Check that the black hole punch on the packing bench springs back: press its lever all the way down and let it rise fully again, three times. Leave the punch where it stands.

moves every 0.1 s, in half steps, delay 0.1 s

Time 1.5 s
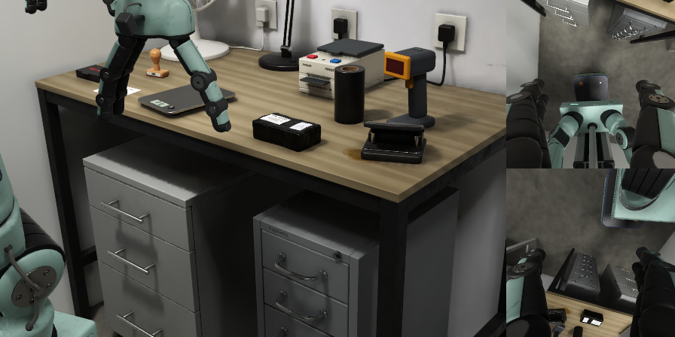C523 R464580493500600500409500541152t500408677i515590678m485590678e414529421 L412558591500600500591500459152t500592677i515409678m485409678e354539545

hold
R508500509t500504500i500497500m500497500
R519500521504500499500t500507500i500493500m500493500
R539500537507502498500t500510500i500490500m500490500
R554500555511502497500t500510500i500489500m500489500
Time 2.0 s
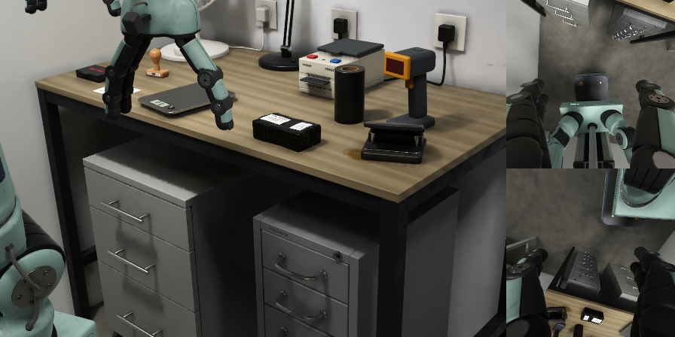C523 R466580495500600502409499541149t500414677i515585679m485585679e415528423 L412559591500600500591500459152t500592677i515409678m485409678e354539545

R569502568514502496500t500509500i500489500m500489500
R573502573514502496500t500508500i500489500m500489500
R577502577514502496500t500506499i500490499m500490499
R577502577516504495500t500506499i500490499m500490499
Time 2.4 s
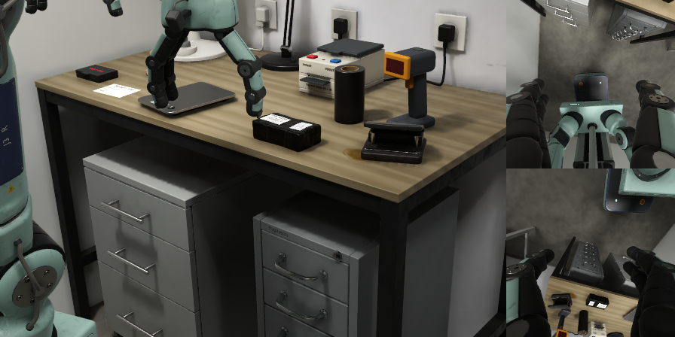C523 R481581510502599510410498543124t500425677i515571679m485571679e425526431 L412558591500600500591500459152t500592677i515409678m485409678e354539545

R576504578516504495500t500506500i500489500m500489500
R577504577516502495500t500507500i500489500m500489500
R577506577516502495500t500508500i500488500m500488500
R577506577516502495500t500509500i500488500m500488500
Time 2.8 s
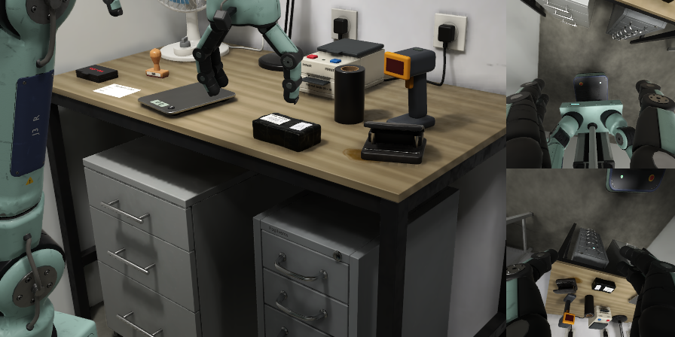C523 R497581526505598520410495544104t500432677i515559678m485559678e436525443 L412558591500600500591500459152t500592677i515409678m485409678e354539545

R575506576516502495500t500509500i500488500m500488500
R576508578516502495500t500509500i500488500m500488500
R577510577516504495500t500509500i500488500m500488500
R577510577516504495500t500509500i500488500m500488500
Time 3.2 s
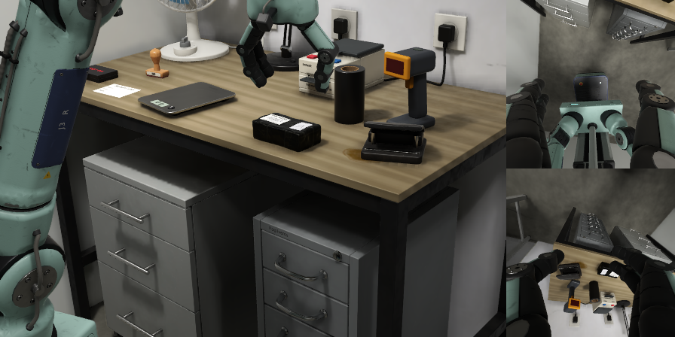C523 R513583542508595530411493545079t500443677i515545678m485545678e447527455 L412558591500600500591500459152t500592677i515409678m485409678e354539545

R577510577516504495500t500509500i500488500m500488500
R577514577516502495500t500510500i500495500m500495500
R577516577516502495500t500511500i500495500m500495500
R577518577516502495500t500512500i500497500m500497500
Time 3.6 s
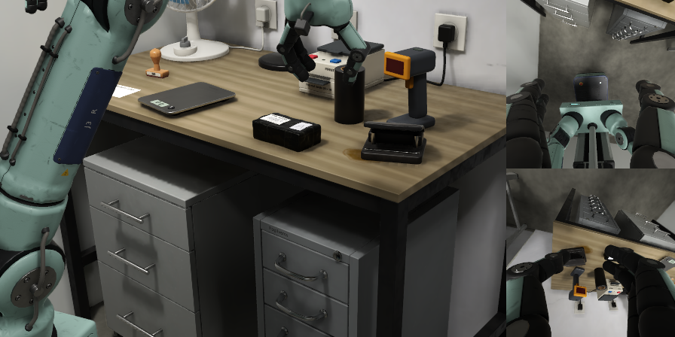C523 R529586559510591539412491546057t500454677i515534678m485534678e458532467 L412558591500600500591500459152t500592677i515409678m485409678e354539545

R575520576516504495500t500512500
R575524574516504495500t500503499i500496499m500496499
R575526574519504493500t500510497i500490498m500490498
R575530574519502493500t500502500i500499500m500499500
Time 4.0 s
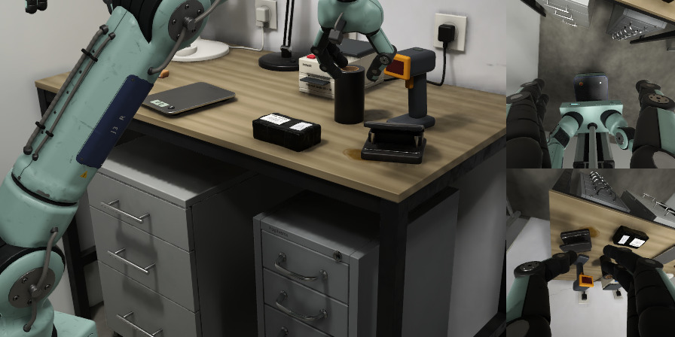C523 R544590575514587548412488547043t500465676i515530678m485530678e468540480 L412558591500600500591500459152t500592677i515409678m485409678e354539545

R571536573516502495500t500504500i500499500m500499500
R570542572516504495500t500499501i500505501m500505501
R562546563514504494500t500500501
R551544550514502496500
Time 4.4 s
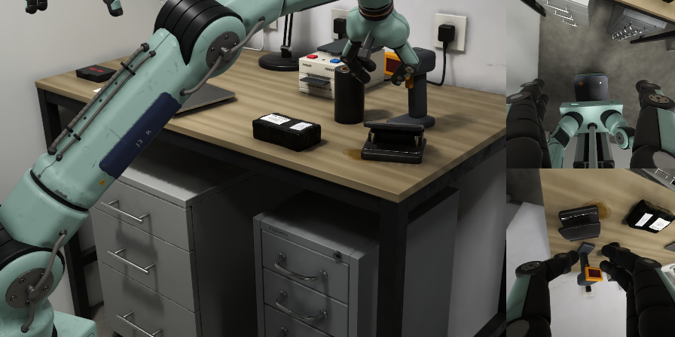C523 R559598590517581557413486547038t500468676i515528678m485528678e479553492 L412558591500600500591500459152t500592677i515409678m485409678e354539545

R535534534509502497500
R521522519507502498500
R507508511
hold
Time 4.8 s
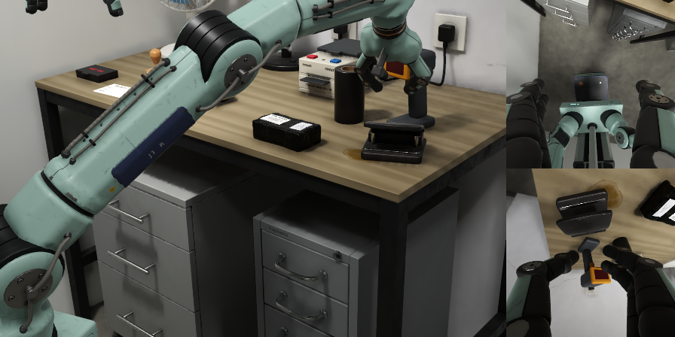C523 R566605596519577561413484547039t500468677i515530678m485530678e484562498 L412559591500600500591500459152t500592677i515409678m485409678e354539545

hold
hold
R500516500
R502534501
R502542501
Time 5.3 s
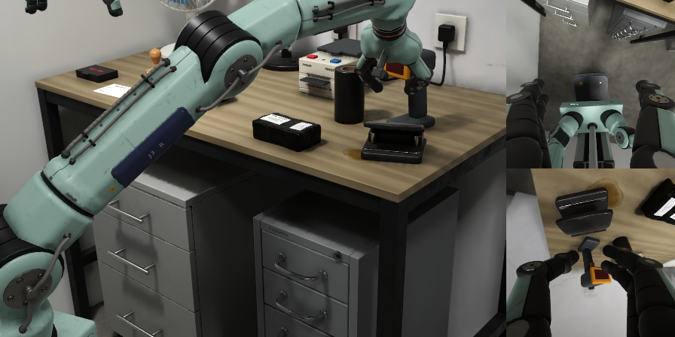C523 R566606596519577561413484547040t500468677i515530678m485530678e484562497 L412558591500600500591500459152t500592677i515409678m485409678e354539545

R502540501
R500540500
R500540500
R500538500
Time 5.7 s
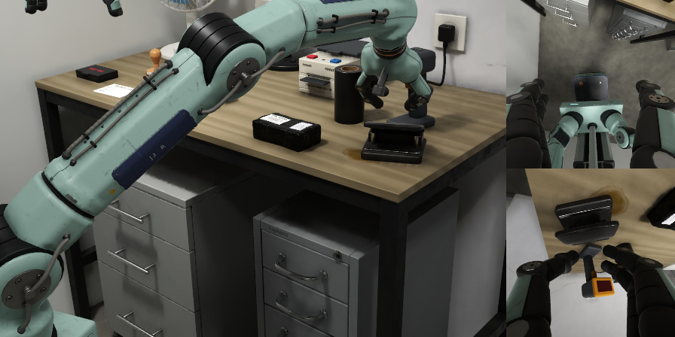C523 R566615596519577561413484547040t500468677i515530678m485530678e486562496 L412559591500600500591500459152t500592677i515409678m485409678e354539545

R499534497
R497532495
R496534492
R498542493t500499500
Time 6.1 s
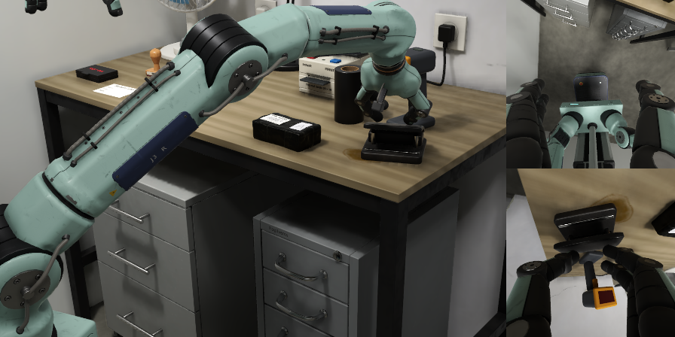C523 R566621596520576562413485547039t500469676i515530678m485530678e486562494 L412558591500600500591500459152t500592677i515409678m485409678e354539545

R497546495
R498548499
R497550501t500497501
Rt500496501
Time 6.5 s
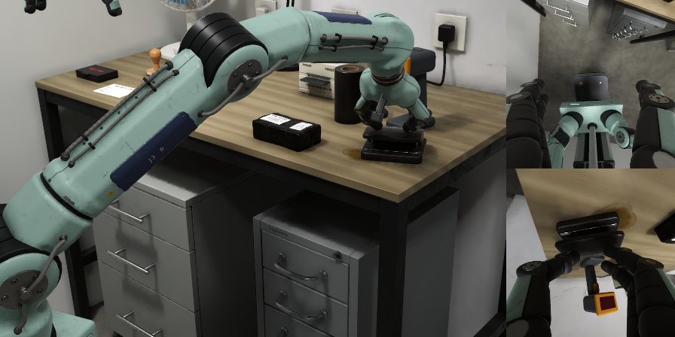C523 R566625594521576562413485547038t500470676i515531677m485530678e487562492 L412558590500600500591500459152t500592677i515409678m485409678e354539545

R499546504t500496502i500499501
Rt500496502i500499502
Rt500499501i500500501m500499500
Rt500503500i500498500m500496499
R499538504t500502500m500497499
R498522506t500499501i500499501m500501500
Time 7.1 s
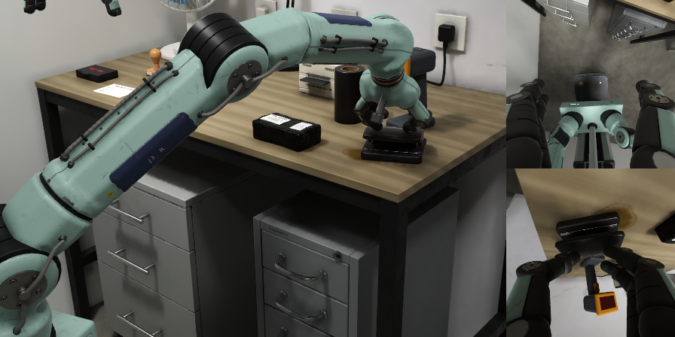C523 R566625594521575562413485547037t500471675i515532677m485528677e487562492 L411558590500600500591500459152t500592677i515409678m485409678e354539545

R498504508t500496501i500501501m500504501
R499484510t500495501m500505501
R499476510t500494502i500502501
R500472506
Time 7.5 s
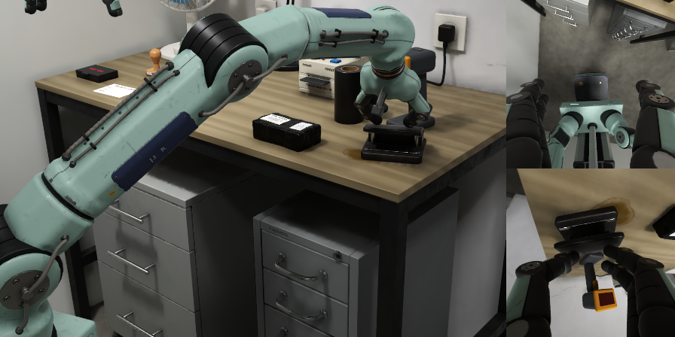C523 R566622596520576562413485547041t500469676i515532678m485531678e486562494 L412559591500600500591500459152t500592677i515409678m485409678e354539545

R501476503t500495501
R499482502t500499500m500501500
R497500501500500500500
R500518500t500502500
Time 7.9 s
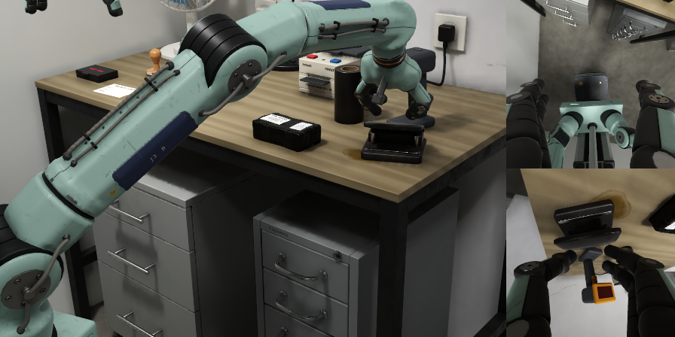C523 R566618597519577561413484547046t500464677i515533678m485532678e486563495 L412558591500600500591500459152t500592677i515409678m485409678e354539545

R499532496
R498538493
R496542492
R495548494t500499500
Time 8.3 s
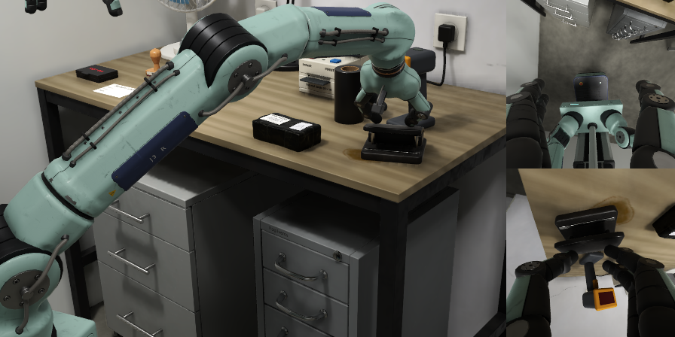C523 R566622595520576562413485547044t500467677i515533678m485533678e486562494 L412558591500600500591500459152t500592677i515409678m485409678e354539545

R497552497t500498500
R497552501
R497550503t500497501
Rt500496501
